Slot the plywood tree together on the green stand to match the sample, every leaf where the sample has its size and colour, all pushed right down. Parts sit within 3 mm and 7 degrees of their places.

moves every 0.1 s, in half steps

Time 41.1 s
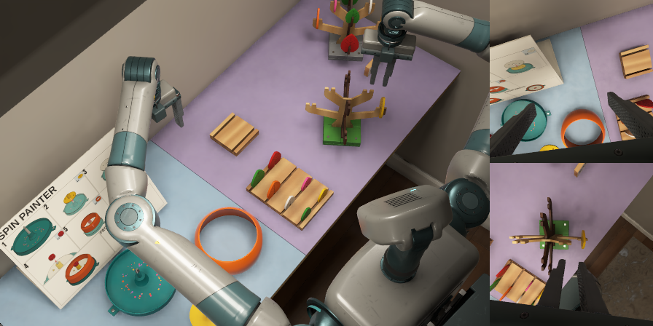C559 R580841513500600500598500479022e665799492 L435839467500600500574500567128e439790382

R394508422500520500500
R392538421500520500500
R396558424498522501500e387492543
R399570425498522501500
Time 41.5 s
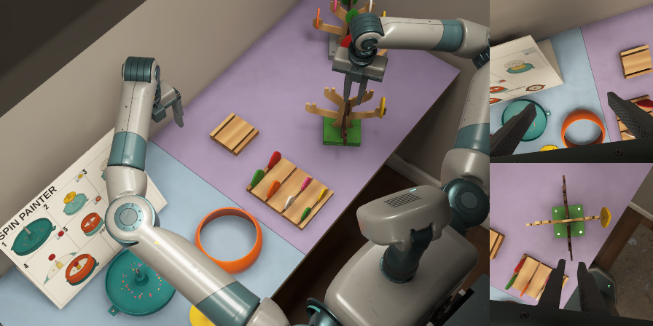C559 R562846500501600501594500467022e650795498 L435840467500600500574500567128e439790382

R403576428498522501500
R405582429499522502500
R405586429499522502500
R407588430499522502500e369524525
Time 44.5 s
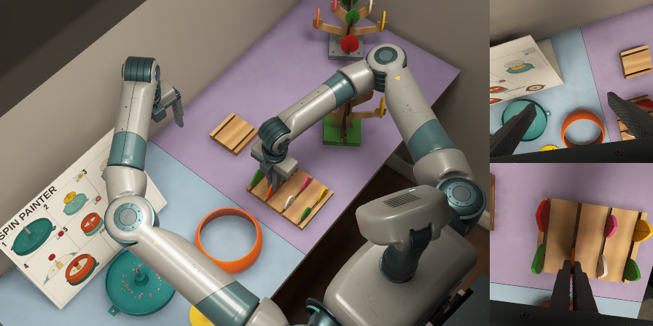C559 R511899464500600499577500436005e587816503 L435840467500600500574500567128e439790382

R504482499
R504460501500498500500
R509428511502492501500
R517408528500484500500e513448504 Le516512524
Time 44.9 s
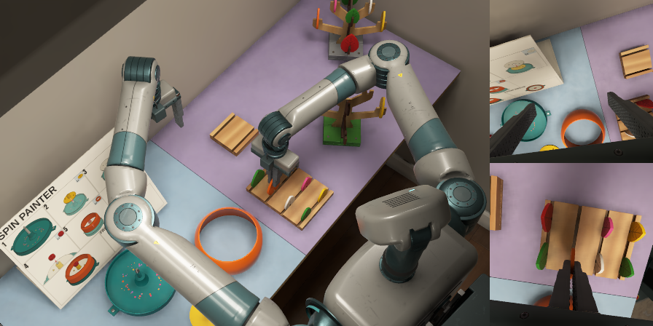C559 R511891465500600500579500438005e588813504 L435840467500600500574500567128e439790382

R530404553500478500500
R540412575500474500500
R549426594500472500500
R552438604500470500500
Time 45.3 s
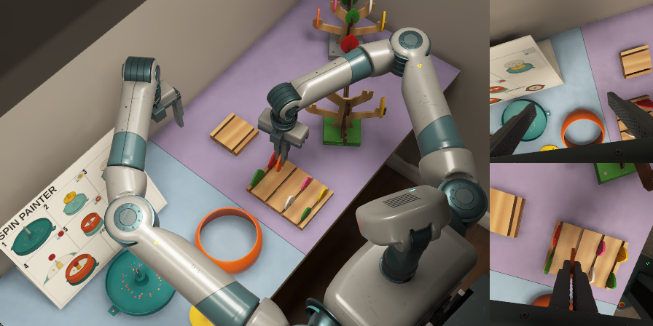C559 R517877478499600499587500451005e599804505 L435839467500600500574500567128e439790382

R555448609500468500500
R556452611502466501500e556486502
R557456614502466501500e550488501
R557460616502466501500e540492500
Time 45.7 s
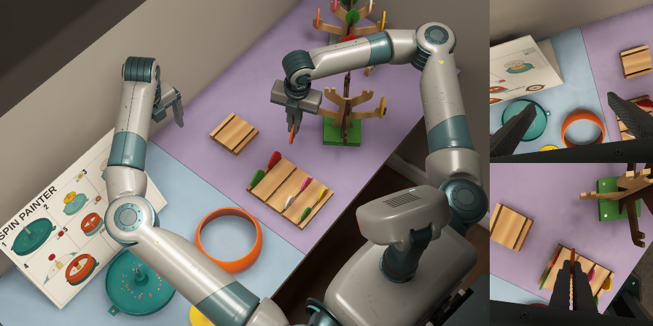C559 R526869497499600499595500468005e613800506 L435840467500600500574500567128e439791382

R557466616502468501500e532498499
R559472616502470499500e523498499
R556480611502474499500
R551490601502476499500
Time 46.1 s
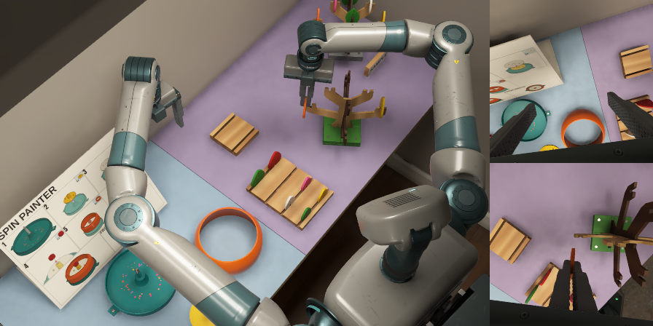C559 R534864514500600499599500483005e623799505 L435840467500600500574500567128e439791382

R541506577502482501500
R528516552502488501500
R517516528
R509510511
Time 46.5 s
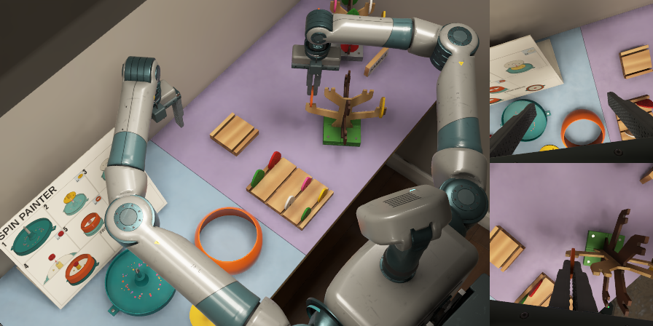C559 R539866525500600500600500492005e626801505 L435840467500600500574500567128e439791382

R504504501500498500500
hold
hold
hold
R504502501
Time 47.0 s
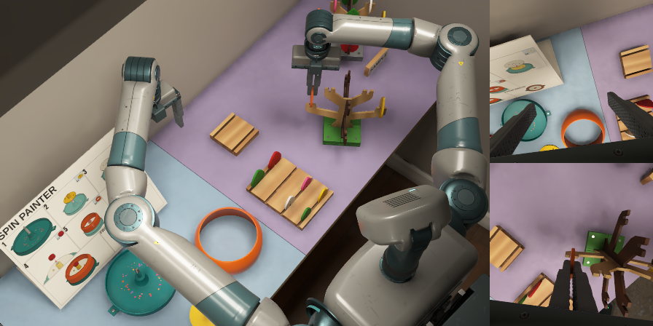C559 R539866525500600500600500492005e626801505 L435840467500600500574500567128e439791382

R504506501
R502510501
R502514501
R502516499
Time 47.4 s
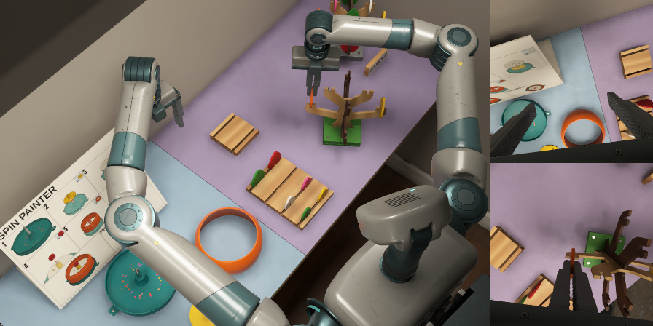C559 R539867525500600500600500492005e626801505 L435840467500600500574500567128e439791382

R504516499
R504516499
R504516499
R502516499
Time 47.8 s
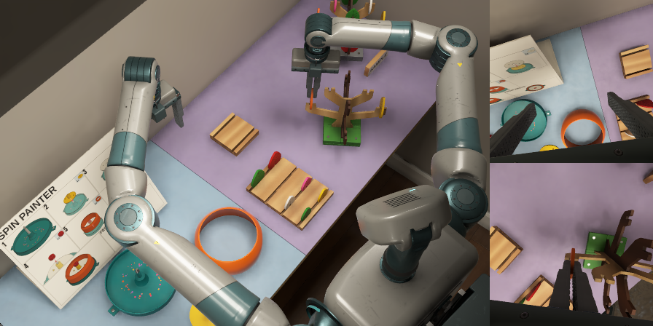C559 R539870525500600500600500492005e626803505 L435840467500600500574500567128e439791382

R502516499
R502516499
R502516499
R504516499
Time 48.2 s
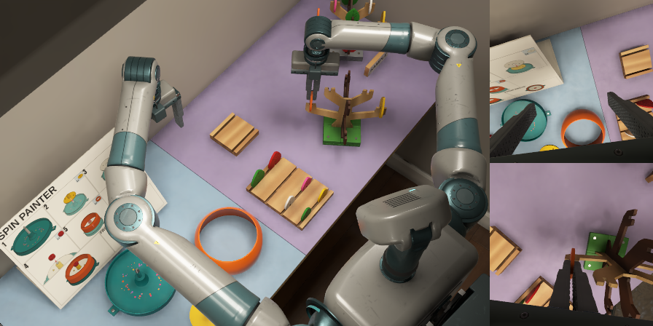C559 R539872525500600500600500492005e626804505 L435840467500600500574500567128e439791382

R504516499
R504518499
R502518499
R502514499
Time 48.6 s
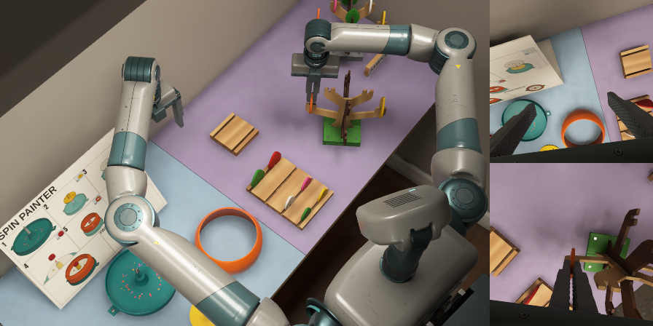C559 R539875525500600500600500492005e626805505 L435840467500600500574500567128e439791382

hold
hold
R504502499500502500517
hold
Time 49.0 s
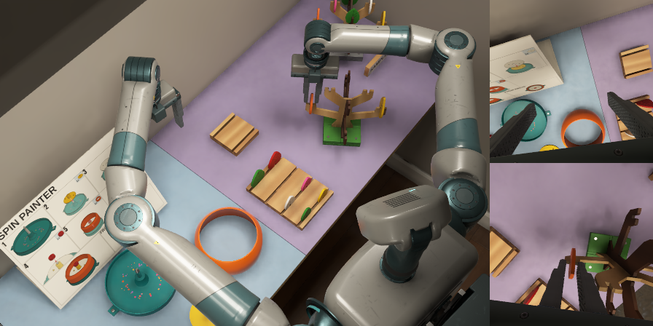C559 R539875525500600500600500492022e626805505 L435840467500600500574500567128e439791382

hold
R502488499
R502468499
R501436498502502501500e466474502
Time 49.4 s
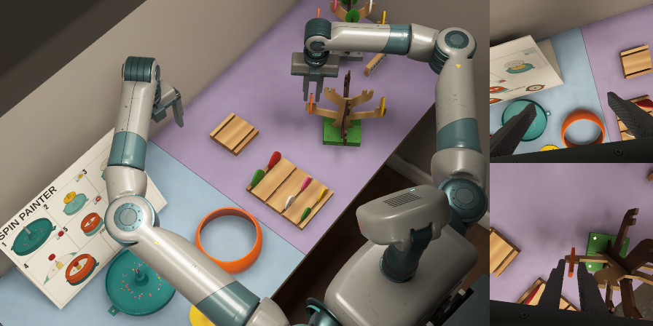C559 R539873525500600500600500491022e626805505 L435840467500600500574500567128e439791382

R499406496502506501500e466460500
R489392482500512500500e452450500
R476394461500518500500
R458426439498522499500
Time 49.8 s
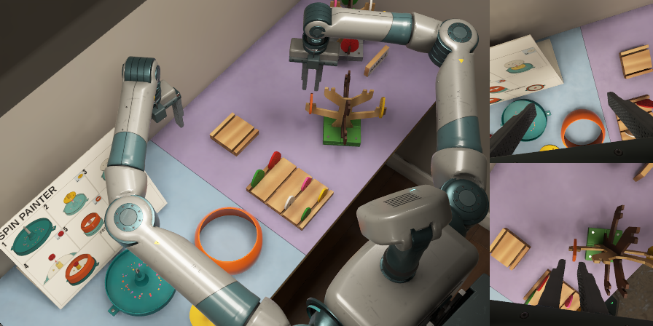C559 R536855522500600501599500484022e625797505 L435840467500600500574500567128e439791382

R441470419500524500500
R432516408498528499500
R431548404500530500500e403516504
R433566406500530500500e403522502
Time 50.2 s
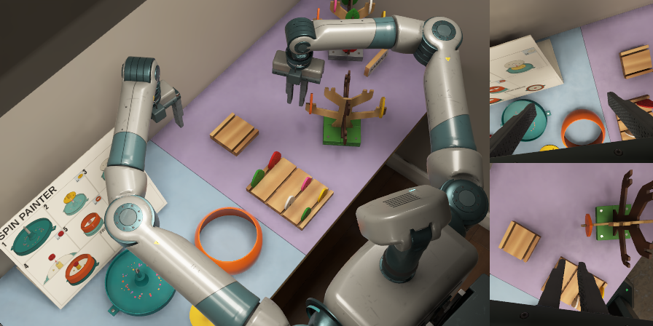C559 R525857507500600501595500468022e615795505 L435840467500600500574500567128e439791382

R436576409499530502500e402528499
R437580412499530502500
R438584414499530502500
R437584414499530502500
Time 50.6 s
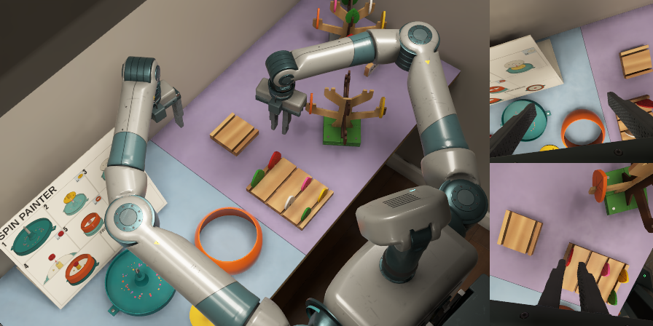C559 R514870493500600501588500452022e602799505 L435840467500600500574500567128e439791382

R437584412498530501500
R438580414498526501500e395544482
R443572420500524500500e398546479
R453562433500518500500e412542479
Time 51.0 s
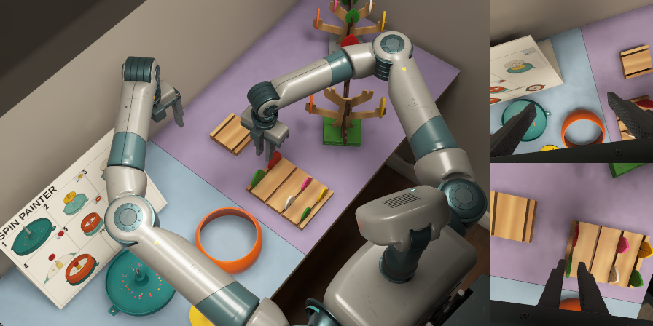C559 R503883479501600501580500440022e588805504 L435839467500600500574500567128e439791382

R467550450499514502500e427538480
R482536469499508502500e452532487
Re467524490
hold
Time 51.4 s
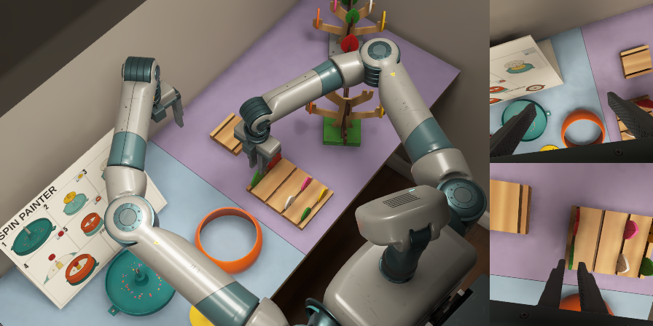C559 R499889474500600500577500436022e581809502 L435840467500600500574500567128e439791382

hold
hold
hold
R502512501
R502524501
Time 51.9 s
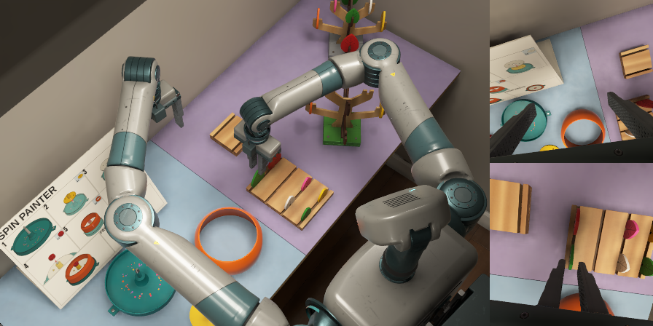C559 R499890474500600500577500436022e581809502 L435840467500600500574500567128e439790382

R502540501
R502548499500498500500
R502548499
R502538499
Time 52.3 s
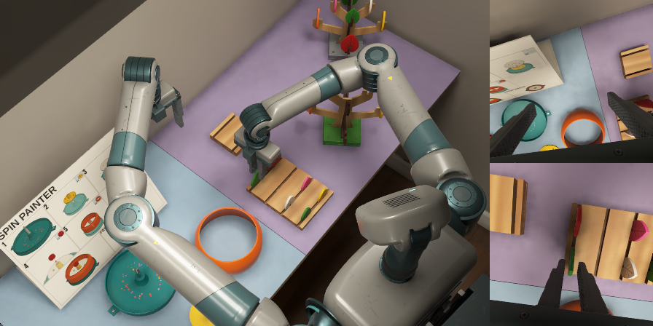C559 R499896474500600500577500436022e580813502 L435840467500600500574500567128e439790382

R502522499
hold
hold
hold
R504502499500500500478
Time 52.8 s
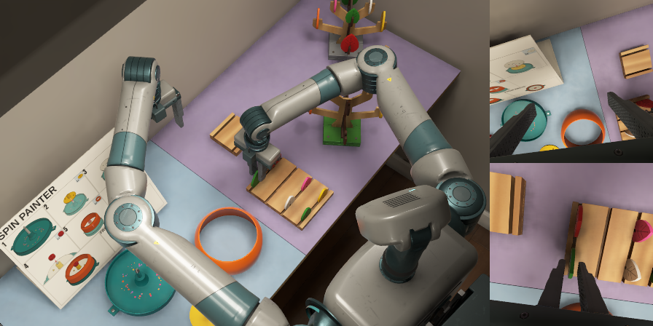C559 R499899474500600500577500436022e580815502 L435840467500600500574500567128e439790382

hold
hold
hold
R502498499
R502478499
